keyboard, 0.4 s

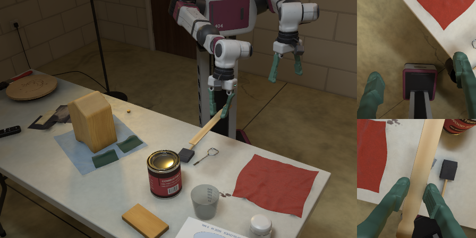R 94 697 1080, -14 96 -22, -84 0 54, 22. L 331 617 1171, 2 100 -9, -89 -3 -45, 100. Camera 908, -3 55 83, 100 6 0

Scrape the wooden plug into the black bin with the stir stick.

R> d1 r9 w1 x6 L> r9
